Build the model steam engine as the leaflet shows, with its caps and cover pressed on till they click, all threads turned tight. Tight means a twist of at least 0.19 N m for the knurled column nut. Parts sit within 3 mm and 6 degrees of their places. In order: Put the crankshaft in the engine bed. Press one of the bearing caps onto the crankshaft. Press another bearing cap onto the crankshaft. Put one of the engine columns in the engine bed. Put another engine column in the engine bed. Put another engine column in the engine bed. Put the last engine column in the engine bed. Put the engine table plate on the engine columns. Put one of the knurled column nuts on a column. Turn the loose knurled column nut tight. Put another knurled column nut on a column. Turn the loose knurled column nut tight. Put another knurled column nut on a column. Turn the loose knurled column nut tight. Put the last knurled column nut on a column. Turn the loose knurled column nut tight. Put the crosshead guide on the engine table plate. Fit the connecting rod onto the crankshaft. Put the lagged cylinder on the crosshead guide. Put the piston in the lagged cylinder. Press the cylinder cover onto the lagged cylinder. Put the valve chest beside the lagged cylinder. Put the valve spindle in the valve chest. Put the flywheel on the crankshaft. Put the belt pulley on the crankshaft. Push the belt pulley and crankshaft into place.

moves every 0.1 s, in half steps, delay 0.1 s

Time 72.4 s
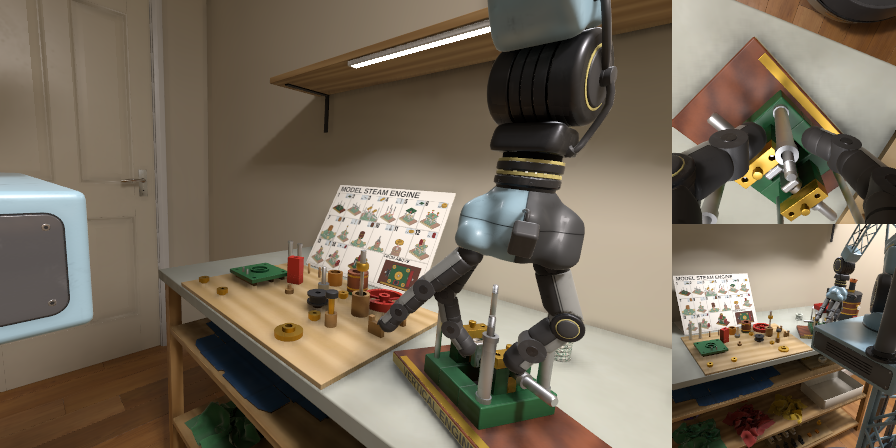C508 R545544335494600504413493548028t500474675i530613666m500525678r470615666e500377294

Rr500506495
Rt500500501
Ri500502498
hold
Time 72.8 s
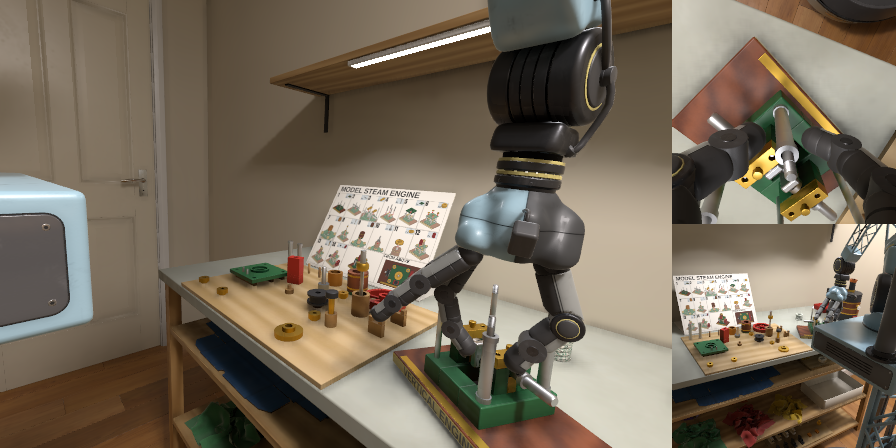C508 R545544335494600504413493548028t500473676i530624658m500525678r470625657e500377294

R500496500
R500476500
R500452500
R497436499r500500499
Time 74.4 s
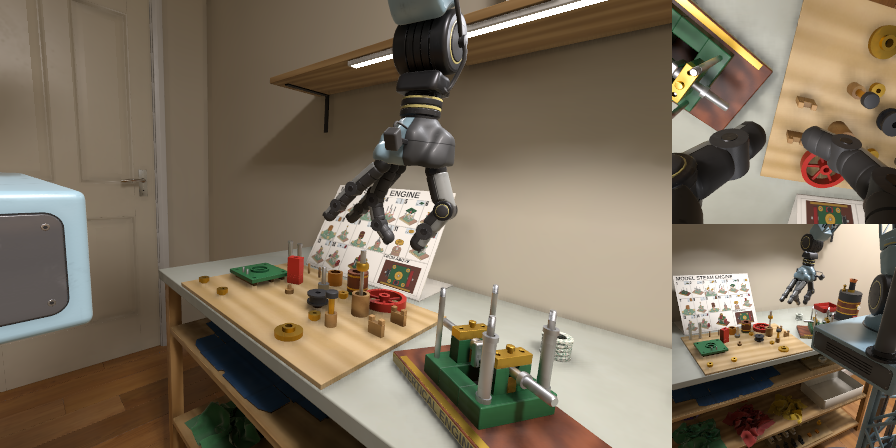C508 R526521381494600504418493557028t500473676i530624657m500525678r470617663e482367313

R446504623502488499500r500505496
R448504622502484499500r500505496
R448504622503482501500
R446504623503480501500
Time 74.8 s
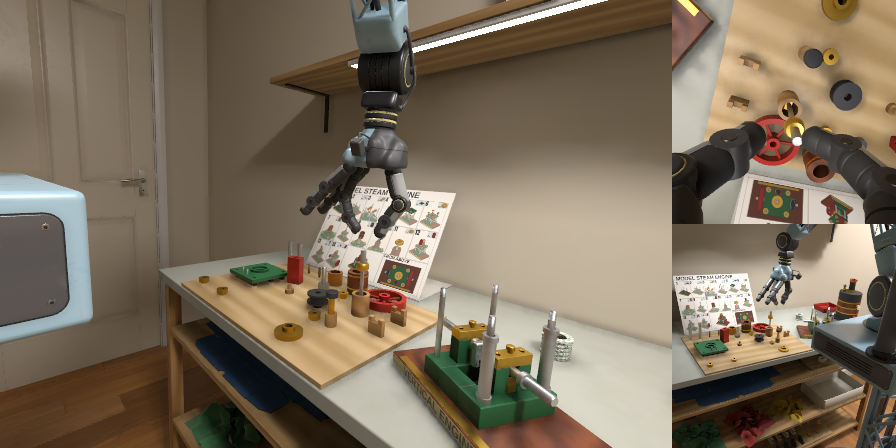C508 R515521408494600503413494548028t500473676i530624657m500525678r470623658e484372327

R444504622502478499500r500502498
R442504623500476500500
R444506622500474500500
R445506621502472499500
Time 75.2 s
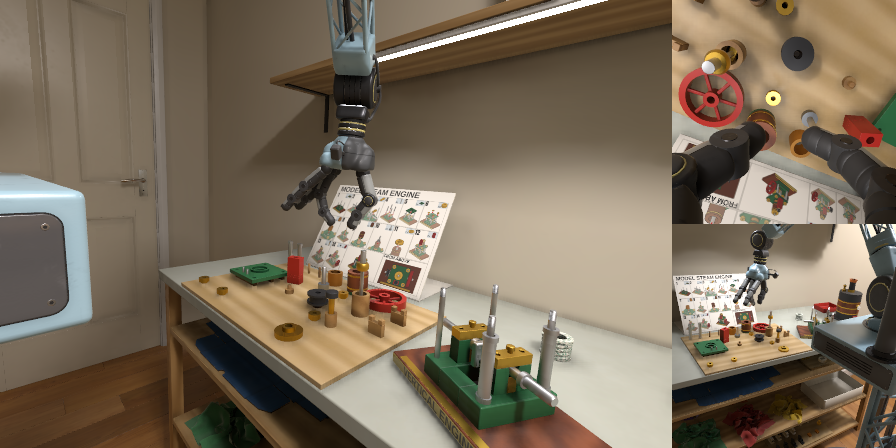C508 R502522434493600501406493533028t500473676i530624657m500525678r470623659e486379343

R444506622502472499500r500503497
R441508621502472499500
R441512621502470499500
R441514621502472499500
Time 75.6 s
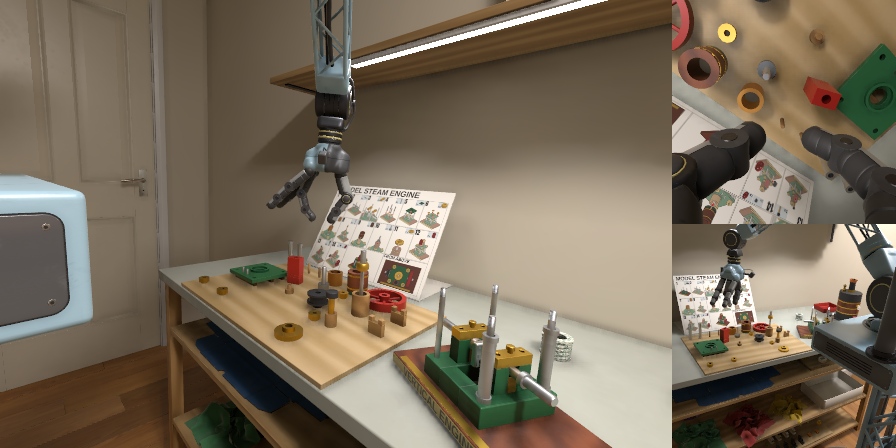C508 R490524460493600500401493512028t500473676i530624657m500525678r470623659e486390361

R442518618502474499500
R446528606502482499500
R455536588502488499500
R468538558504496499500
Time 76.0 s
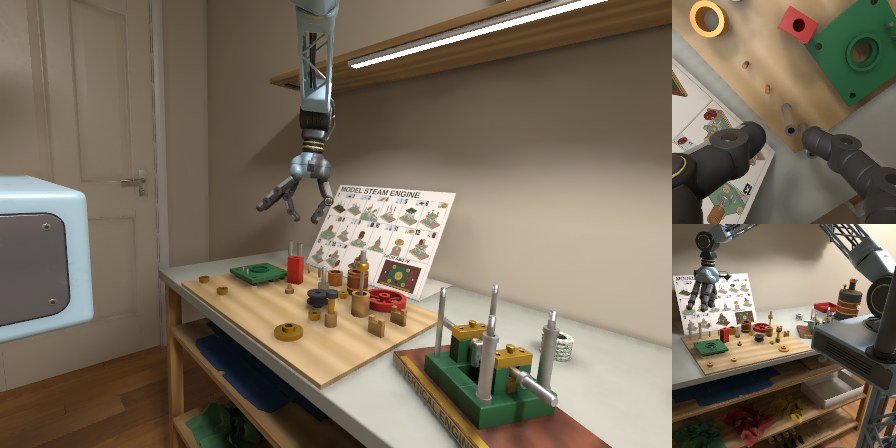C508 R478529484493600499400493496028t500473676i530624657m500525678r470622659e483405380

R484540531504502499500
R495542510502504499500
R501542502
R500528500
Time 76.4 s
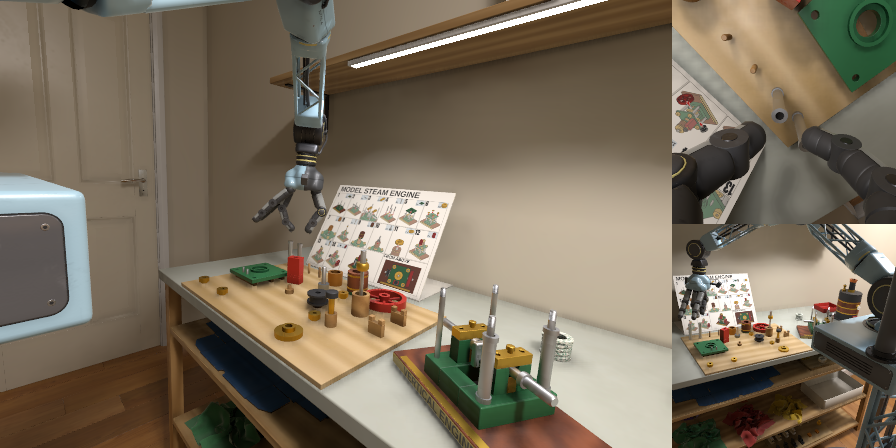C508 R475538491494600499400494496028t500473676i530624657m500525678r470622659e480414388

hold
hold
hold
R502514499
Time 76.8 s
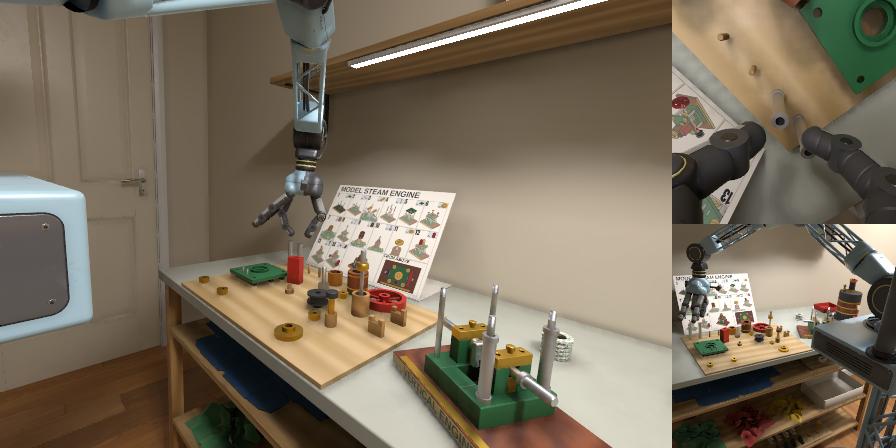C508 R475541491494600499400494496028t500473676i530624657m500525678r470622659e480416389

R502530499
R502542499
R500544500
R499538498
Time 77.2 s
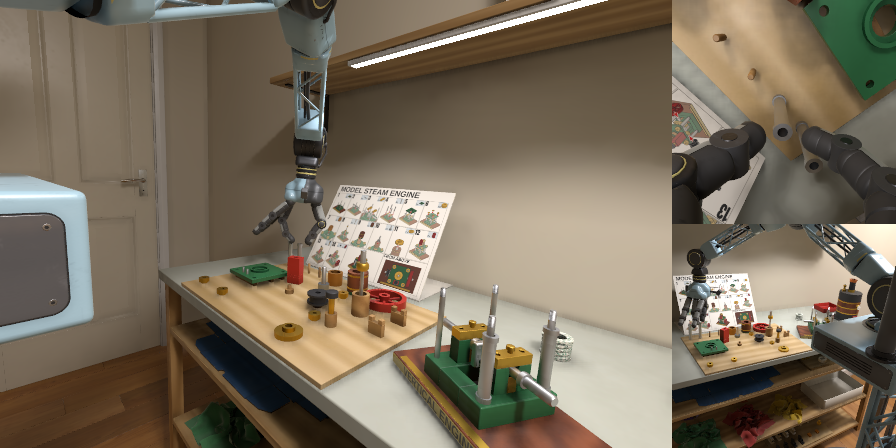C508 R475547491494600499400494496028t500473676i530624657m500525678r470622659e481419391

R500530500
R500514500
R500504500
hold
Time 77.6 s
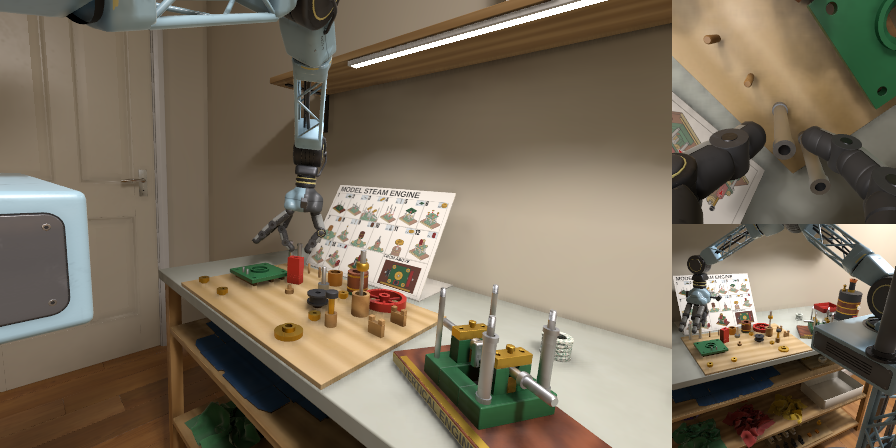C508 R475552491494600500400494496028t500473676i530624657m500525678r470622659e481422392

hold
R500502500t500502500m500499500r500502498
R499504498t500506500m500496500
hold
Rt500506500m500496500
Rt500506500m500496500
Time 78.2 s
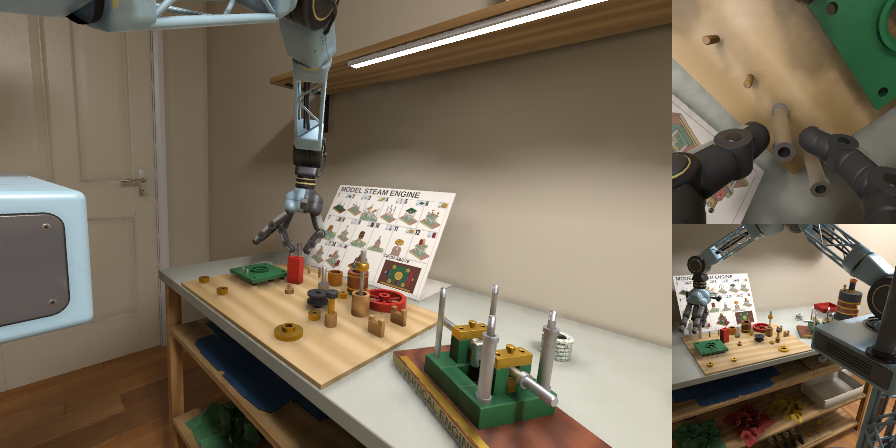C508 R475553491494600500400494496021t500477676i530624657m500522678r470621660e481422392

Rt500505500m500496500
R500500500t500506500m500496500
Rt500506498m500493498
Rt500517492i500495505m500474488r500500499
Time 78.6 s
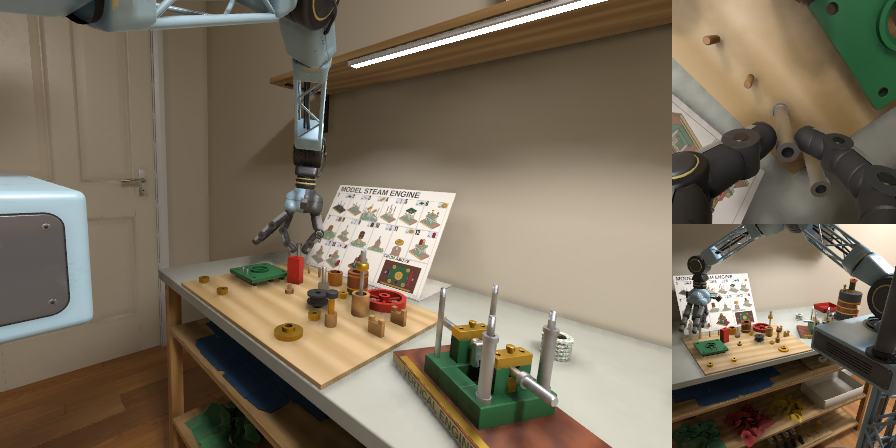C508 R475553491494600500400494496014t500482676i530624657m500519678r470621660e481422392

Rt500527485i500493506m500459476r500496503
R500496500t500530483i500493506m500455472r500493505
R500488500t500530484i500490508m500455472r500494504
R500470500t500529484i500494505r500497502
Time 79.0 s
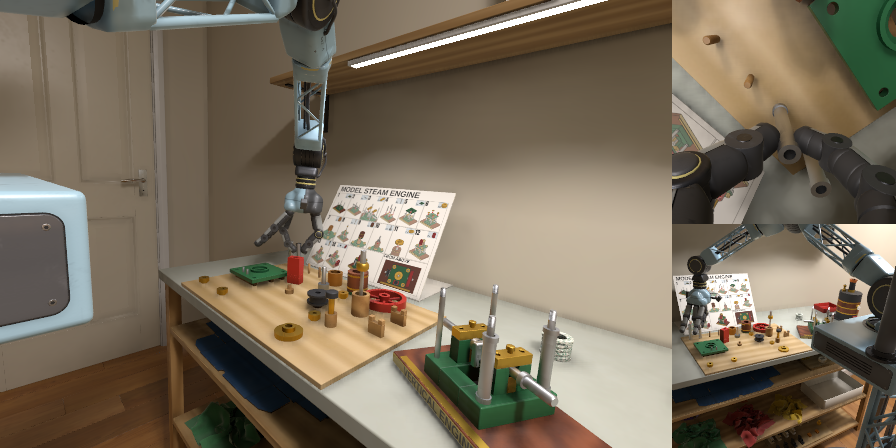C508 R475553491494600499400494496009t500485675i530616664m500517677r470613666e481422392

R500456500i500495503r500499500
R500450500i500497502
R501454497i500496502
R501472497i500495503r500504497
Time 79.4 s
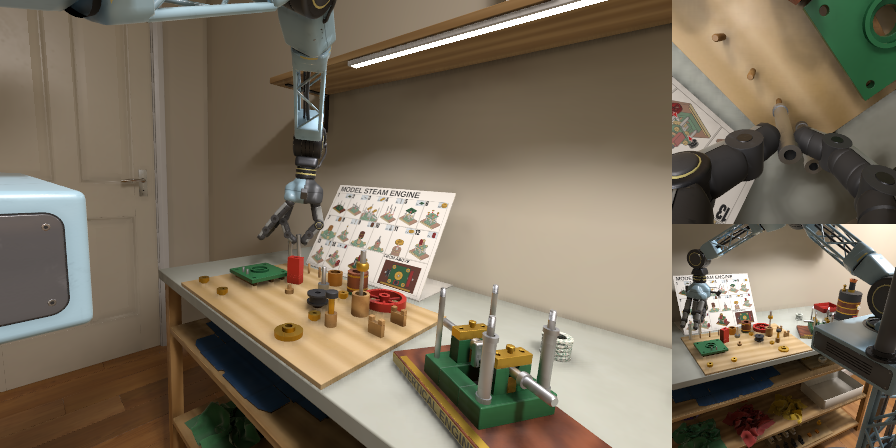C508 R475545491494600500400494496008t500485675i530609670m500517677r470604673e481418390

hold
Ri500495503
hold
R501498497
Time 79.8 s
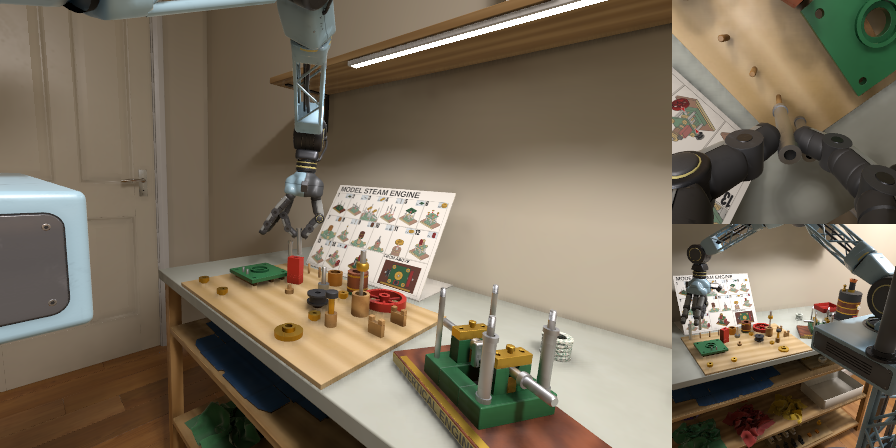C508 R475542490494600500400494496008t500485675i530604673m500517677r470602674e480416389

R513492483500502500500
R529484462500504500500
R547474436501506502500
R560468419501508502500
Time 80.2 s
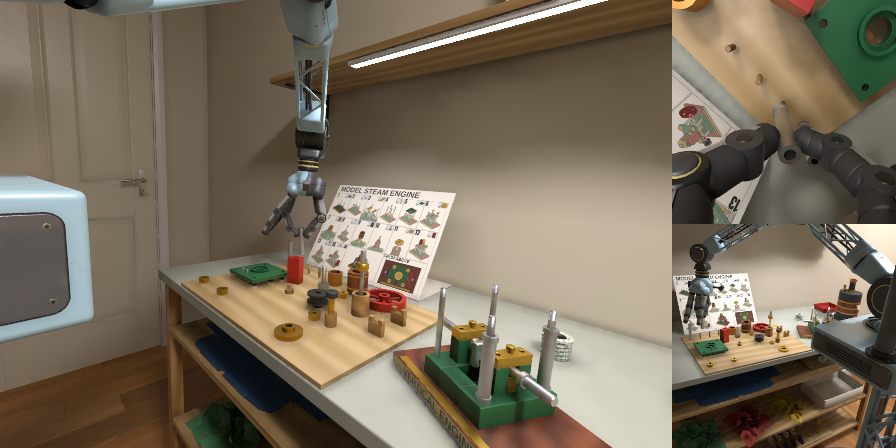C508 R478540487494600500400494497008t500485675i530601674m500517677r470602674e482413386

R569466408500510500500
R571464402500510500500
R573462400499510503500
R575462399499510503500
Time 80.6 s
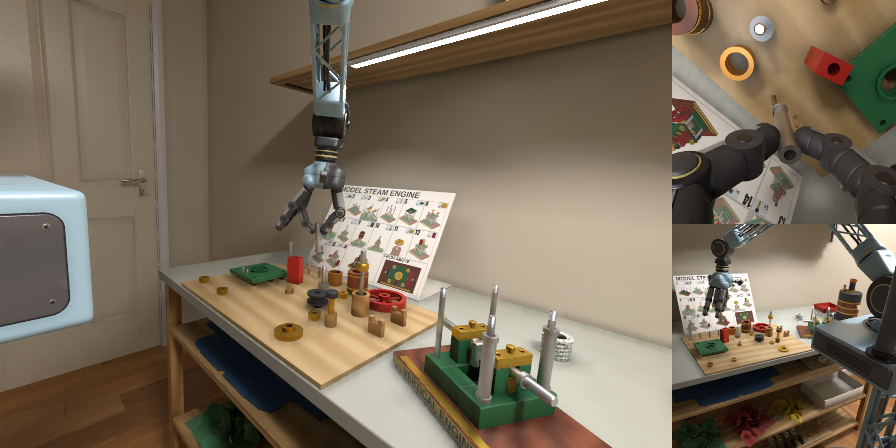C508 R492533468494600501400494504008t500485675i530601674m500517677r470602674e489400371

R575464399498510501500
R573464400498512501500
R573464400499512503500
R575466399499512503500
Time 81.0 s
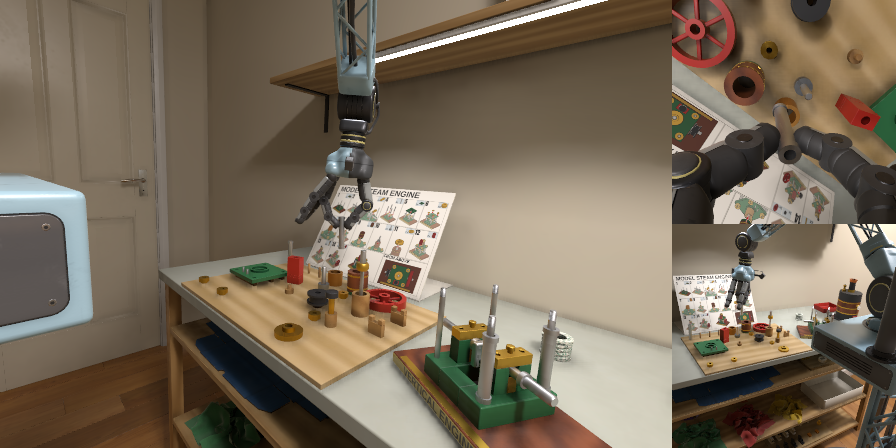C508 R507525447493600502401493512008t500485675i530601674m500517677r470602674e493389353

R572468398498514501500
R569468397498514501500
R569470395498514501500
R568472393501516502500
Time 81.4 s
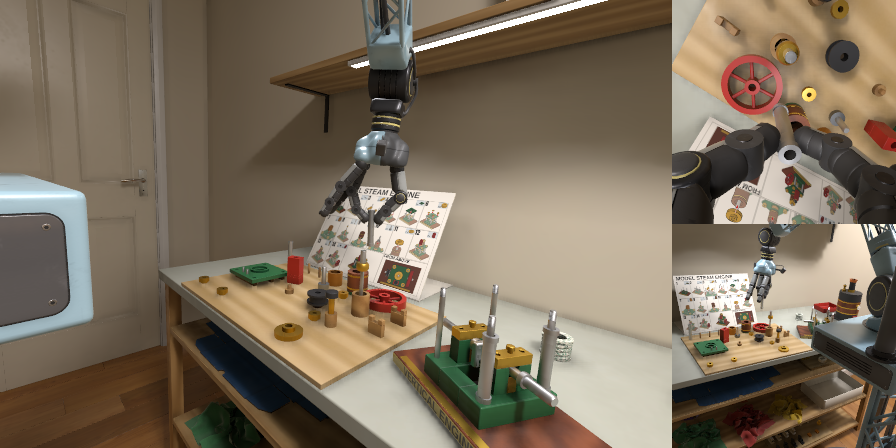C508 R523518425492600503403492522008t500485675i530601674m500517677r470602674e494381335

R566474394501516502500
R566474392498514501500i500499500m500454471
R566476392498514501500
R564476392500514500500
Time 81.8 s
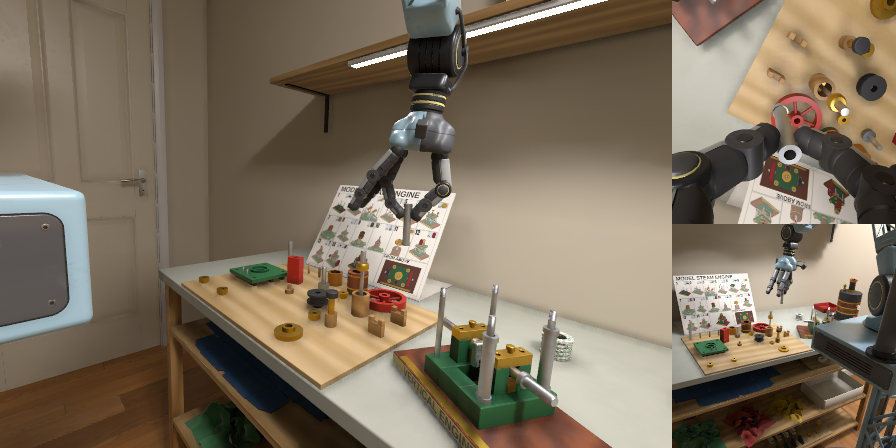C508 R537513401492600504406491532008t500485675i530601674m500517677r470602674e493375320

R563480391500514500500i500497501
R565484390498514501500e500492441
R561494398499514503500t500528485i500496502
R554502408501512502500
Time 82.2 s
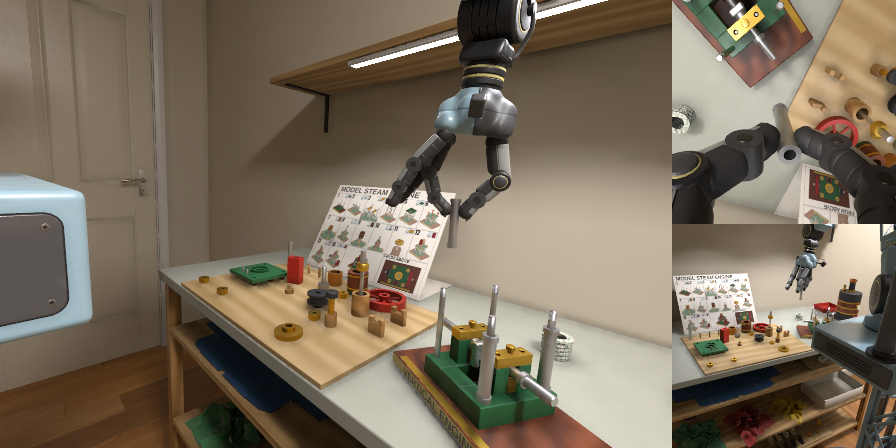C508 R551508378492600505410491542008t500485675i530598675m500517677r470602674e491372306

R539514435501508502500
R523524462500506500500
R512536485
R502536495
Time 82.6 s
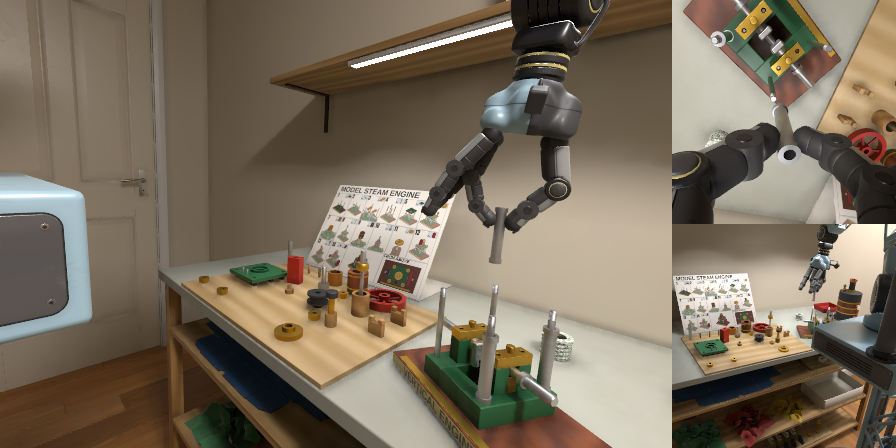C508 R560511363491599507413489548008t500485675i530595676m500517677r470602674e494373299

R500524500
hold
hold
hold
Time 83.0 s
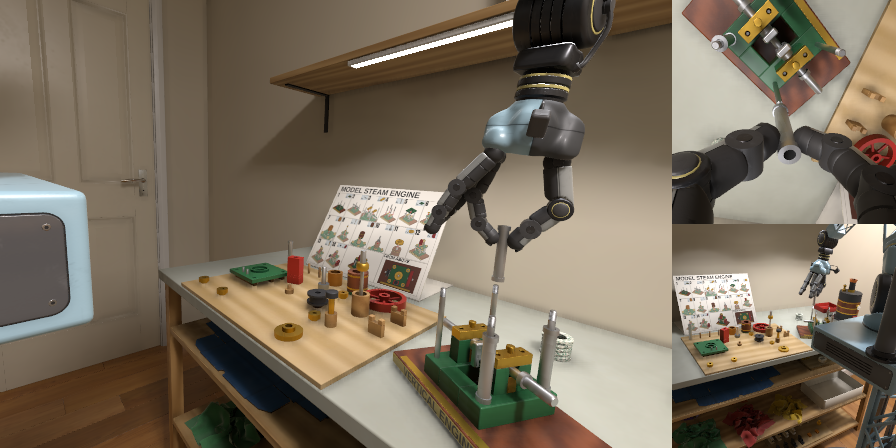C508 R560516363491599507413489548008t500485675i530595676m500517677r470602674e497375300

hold
R498506501
R498512501
R501512502
R500506500
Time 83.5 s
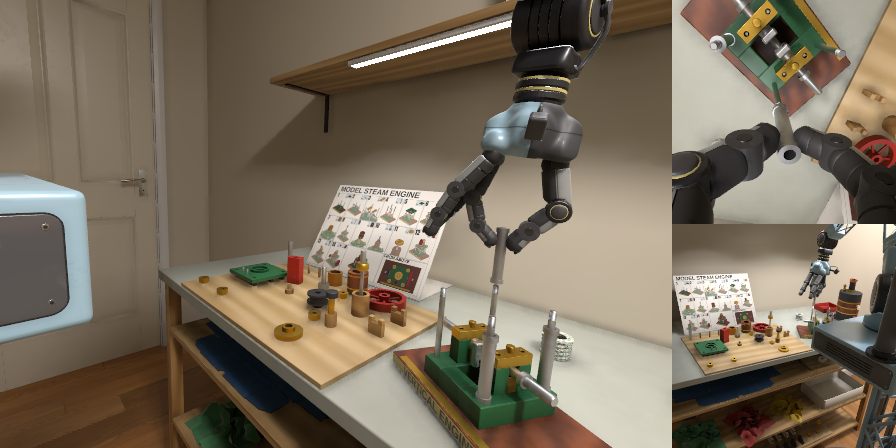C508 R560517363491599506413489548008t500485675i530595676m500517677r470602674e497376300

R500504500
R500506500
hold
hold
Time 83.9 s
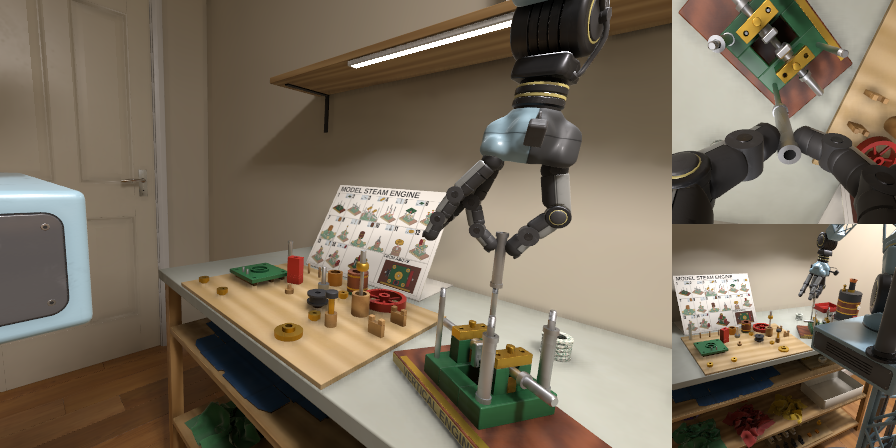C508 R560519363491599506413489548008t500485675i530595676m500517677r470602674e498376300

hold
R500518500
R500538500
R500550500
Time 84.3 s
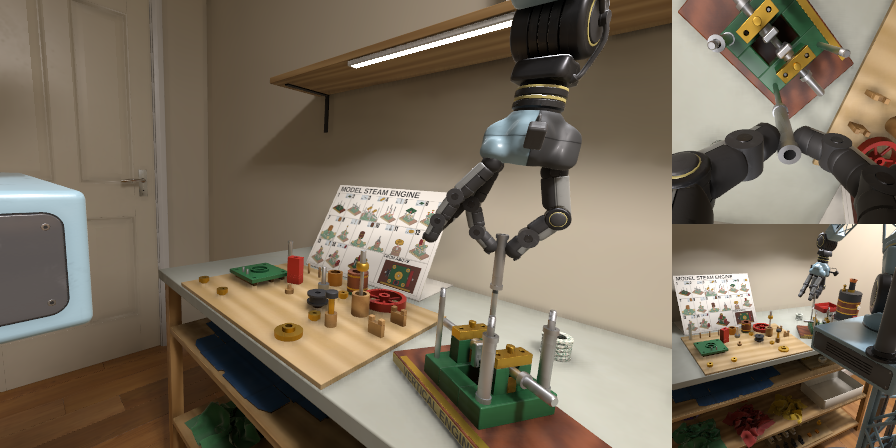C508 R560520363492599506413489548008t500485675i530595676m500517677r470602674e499377301

R498552501
R498554501
R500554500
R500552500
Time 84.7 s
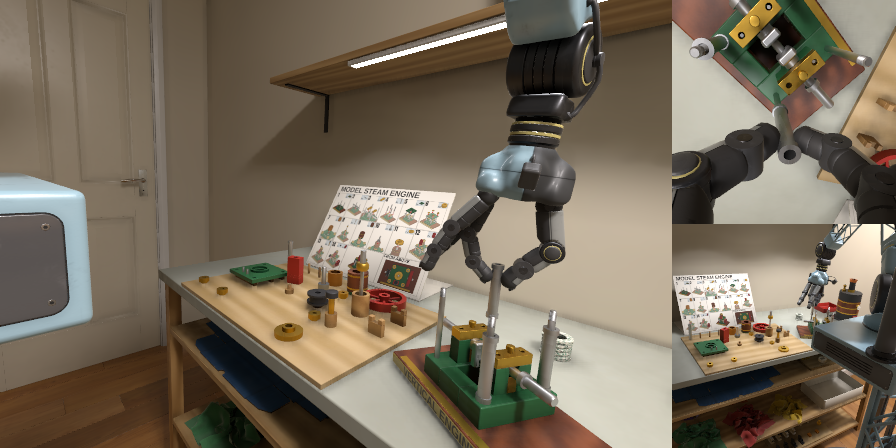C508 R560532363491599506413489548008t500485675i530595676m500517677r470602674e505382302

R500548500
R500538500
R500526500
R500512500
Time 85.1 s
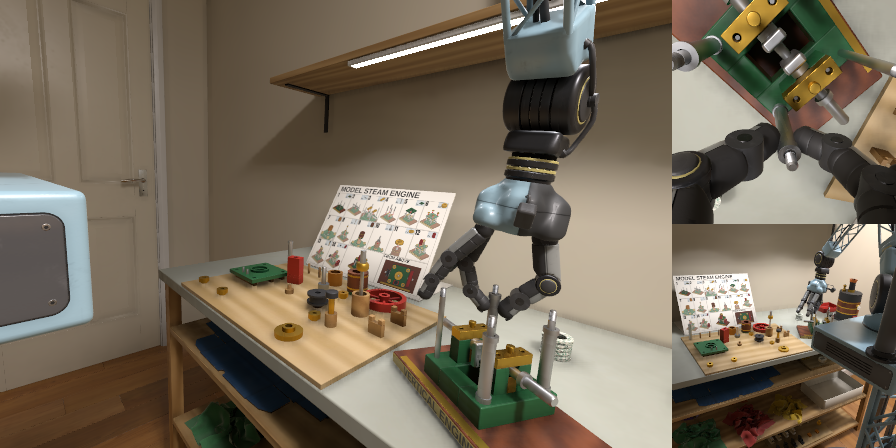C508 R560542363491599506413489548008t500485675i530595676m500517677r470602674e511387304

R500504500
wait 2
Rt500515494m500474488r500503498
Rt500501500m500499500r500501500
Rt500499500m500500501
Rm500500499r500501499
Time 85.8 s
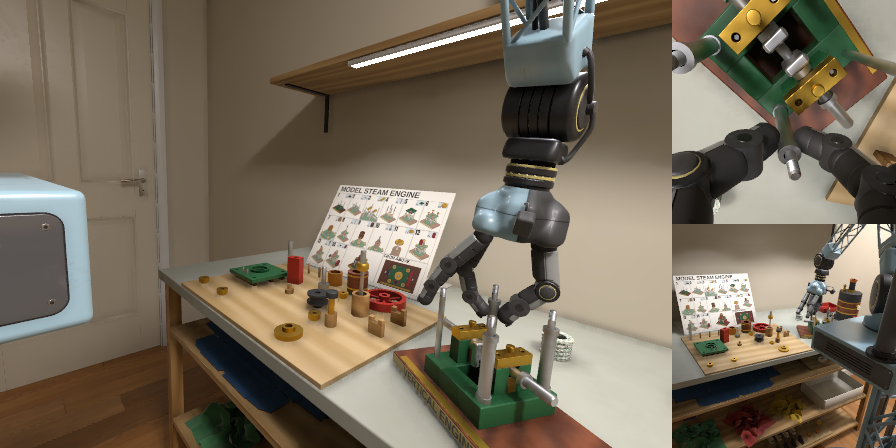C508 R560544363492599506413489548010t500485675i530595676m500518678r470601675e511388305

Rt500499499m500499499
Rt500498500i500502499m500500499
Rt500493500i500507497m500504500r500506497
Rt500489500i500517490m500507500r500514491
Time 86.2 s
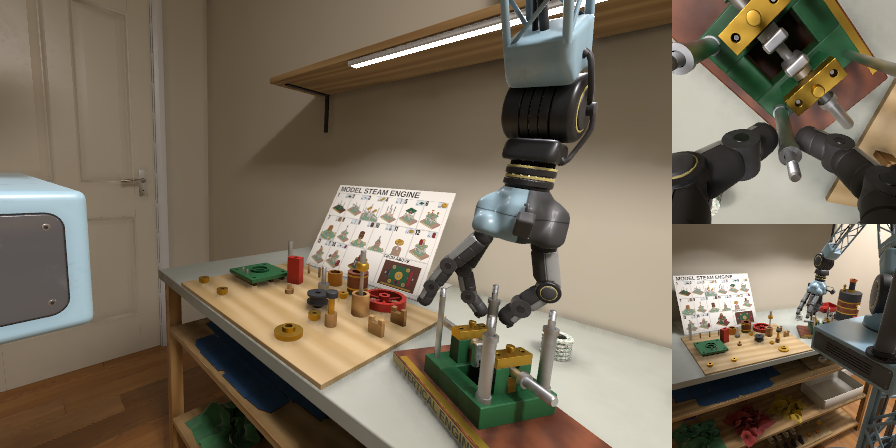C508 R560544363491599506413489548014t500483675i530596676m500520678r470601674e511388305

Rt500491500i500516490r500517488
Rt500495500i500515490m500502500r500514490
Rt500499501i500514490r500510492
Ri500511492r500506495
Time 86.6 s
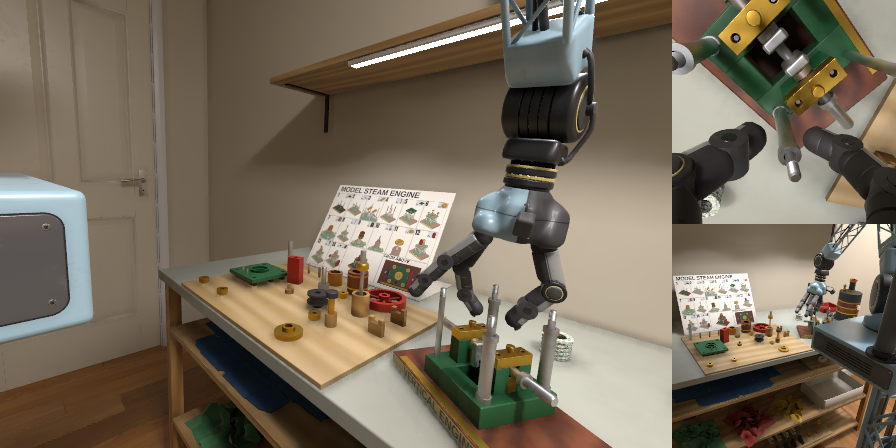C508 R560544363491599506413489548029t500473675i530613666m500526678r470617663e511388305

Rr500504496
Rr500502498
Ri500502498r500502498
R500488500r500505496
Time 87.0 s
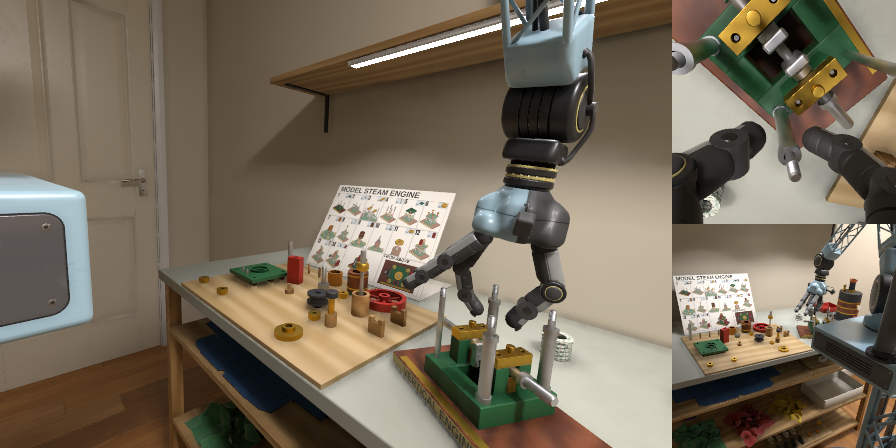C508 R560544363491599506413489548029t500473676i530622659m500525678r470621660e511388305

R500464500i500503497
R498444501r500502498
R498434501
R497440503500502500500i500504496
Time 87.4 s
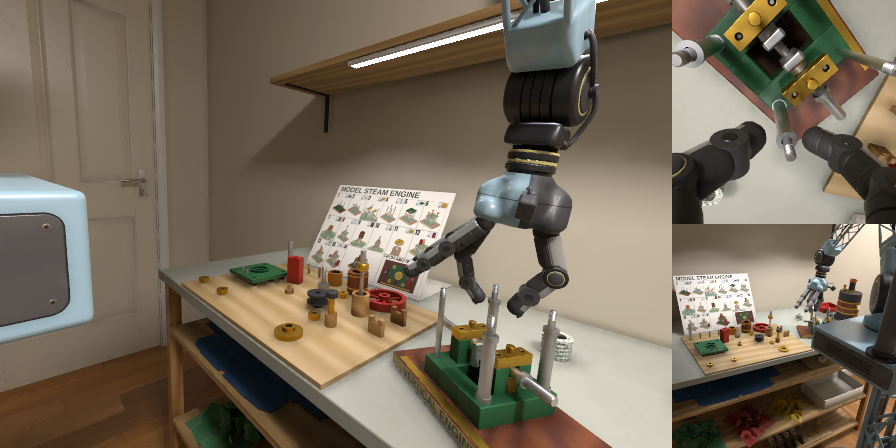C508 R560537363492599507413489548028t500473676i530622659m500525678r470625656e508384303

R493450509500506500500
R480462526498512501500
R459468553498518501500
R440474576497520499500
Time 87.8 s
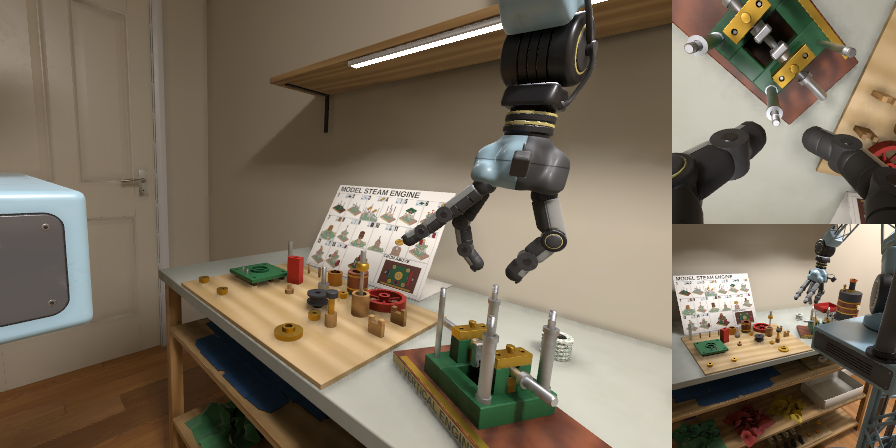C508 R558526366492599507416490553028t500473676i530622659m500525678r470625657e501378303

R427480592497520499500
R419488601500518500500
R418494603500516500500
R420498603500514500500
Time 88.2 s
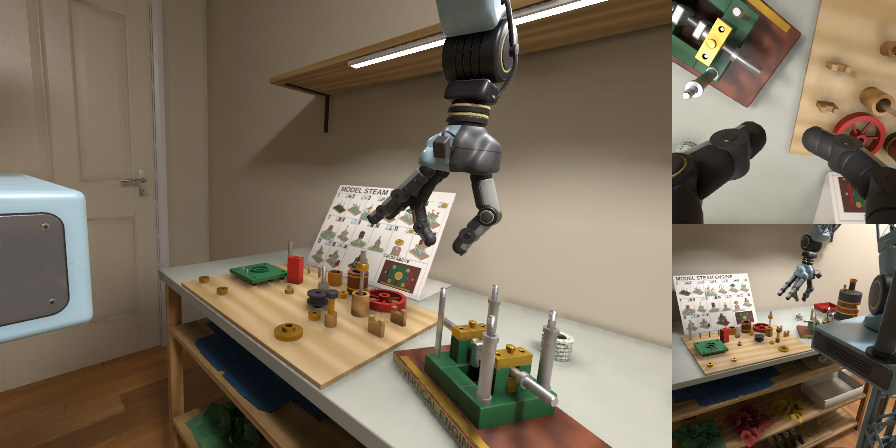C508 R544522384494600506424491565028t500473676i530622659m500525678r470625657e493374315

R420498605500512500500
R420500605500510500500
R420500605500508500500
R421502607500506500500
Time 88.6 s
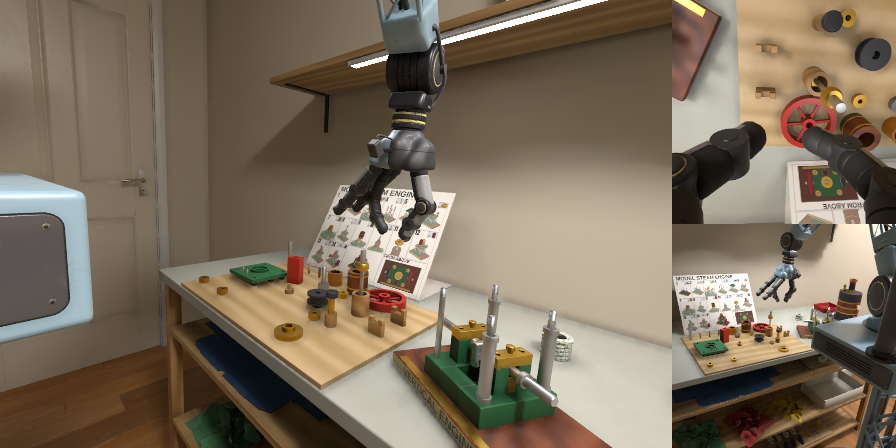C508 R526521407495600506431492572028t500473676i530622659m500525678r470625657e487374329

R423502606502506499500
R425504605
R426502609500504500500
R427504611
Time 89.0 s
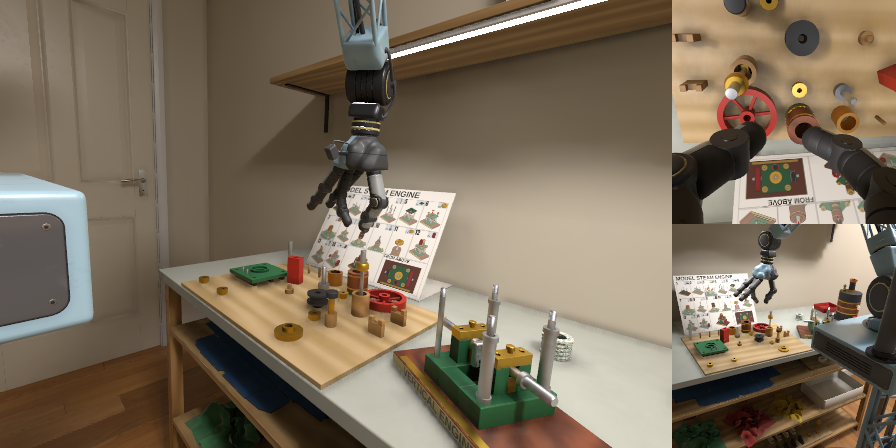C508 R510522429495600506434492575028t500473676i530622659m500525678r470625657e482377343

R427506611
R430504608
R431504610502498499500
R431508611502496499500
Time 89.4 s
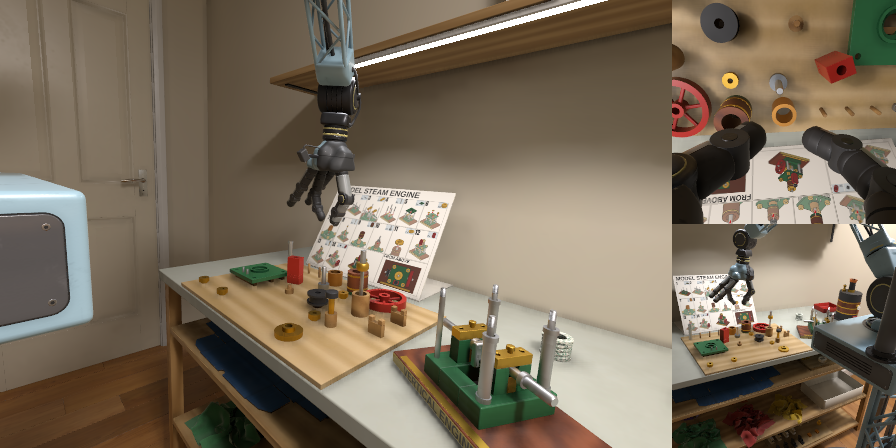C508 R494523453495600505435493576028t500473676i530622659m500525678r470625657e478383359

R431510611502496499500
R431512611500494500500
R433518611500492500500
R439526604502492499500
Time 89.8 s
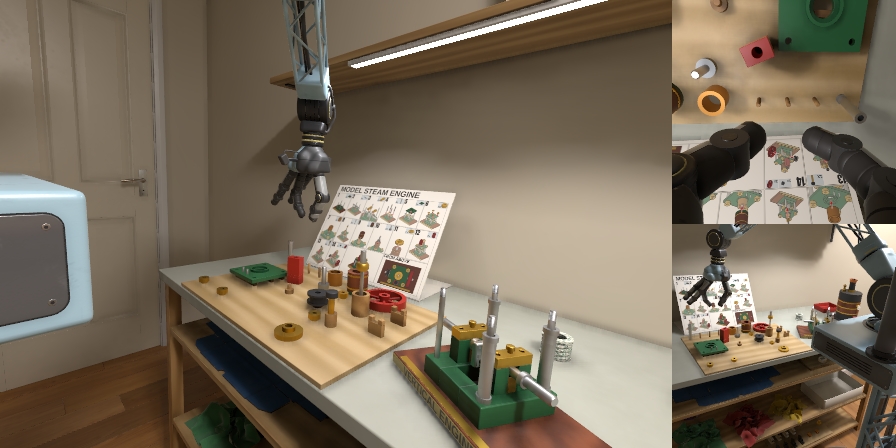C508 R479525477495600505433493574028t500473676i530622659m500525678r470625657e472394376

R447534591502492499500
R463536568502492499500
R479538542502492499500
R493538517
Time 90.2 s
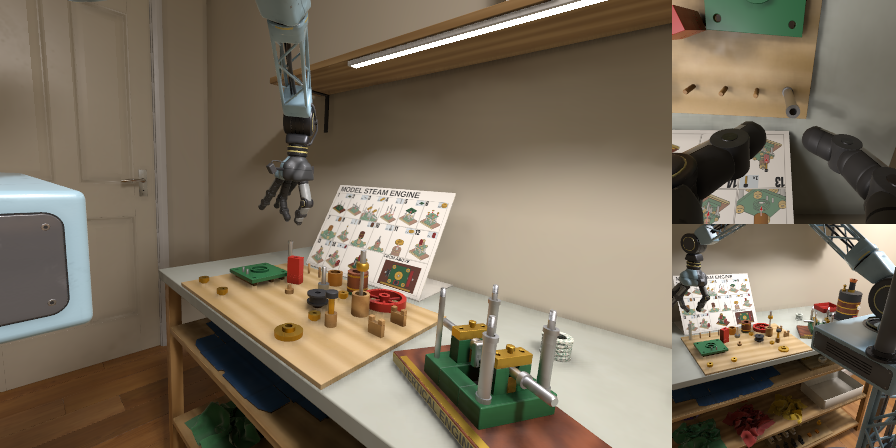C508 R468532497495600504428494569028t500473676i530622659m500525678r470625657e467408391

R499542504502498499500
R502536499
hold
R501502497
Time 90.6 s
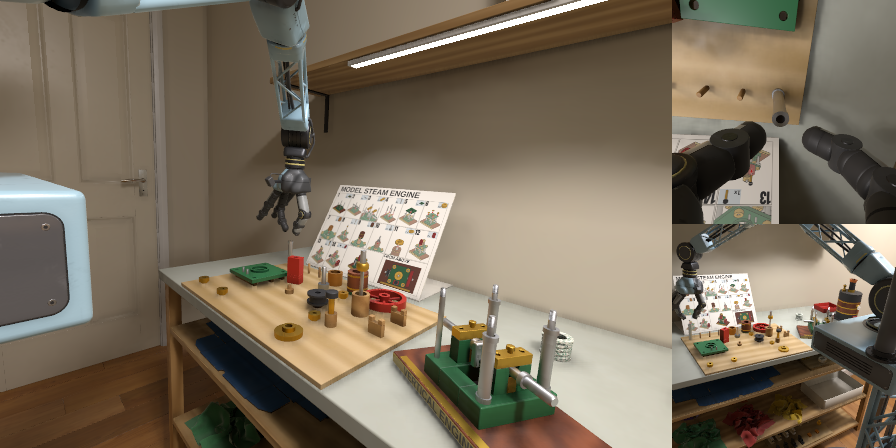C508 R467540499496600504427494568028t500473676i530622659m500525678r470625657e467414395

hold
R500500500
R500506500
R500520500
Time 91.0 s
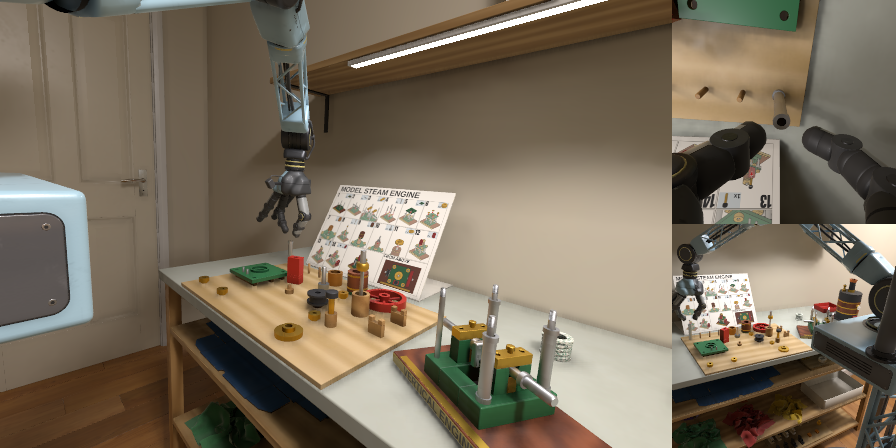C508 R467541499496600504427494568028t500473676i530622659m500525678r470625657e467414395

R500536500
R501544502
R500542500
R500534500
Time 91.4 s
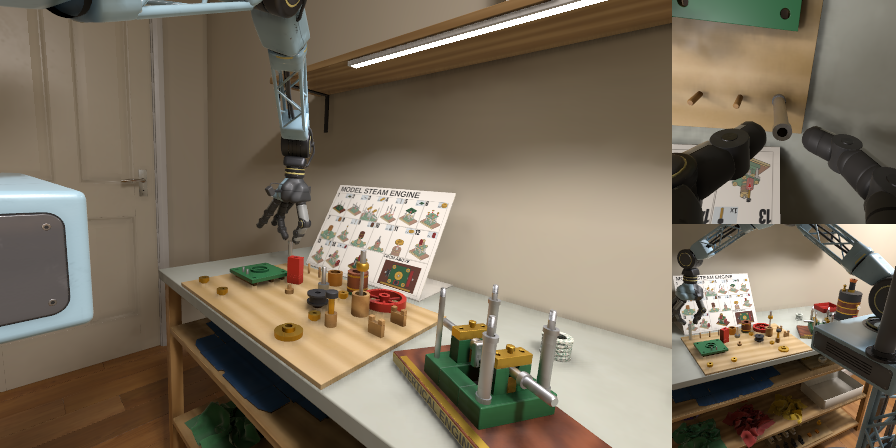C508 R467547499496600504427494568028t500473676i530622659m500525678r470625657e467418397

R499522498
R499510498
hold
hold
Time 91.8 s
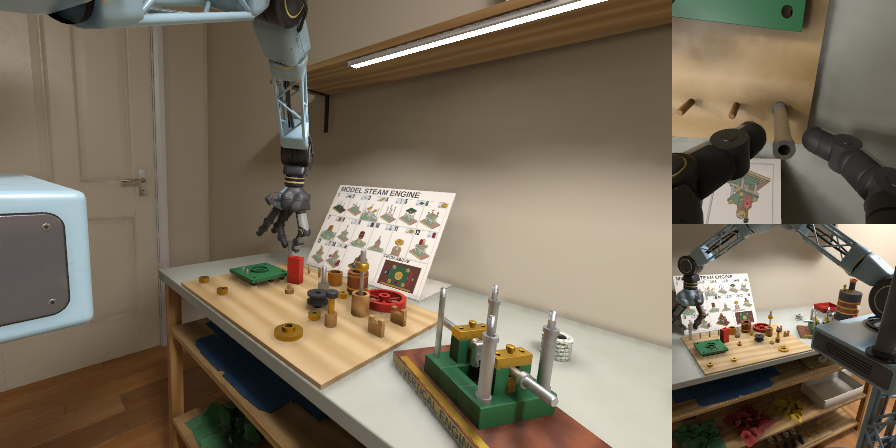C508 R467553499496600504427494568028t500473676i530622659m500525678r470625657e467421399

R500502500t500502500i500503498
Rt500505500m500496501
R500502500t500505500
Rt500505500m500495500
Rt500505500m500494500
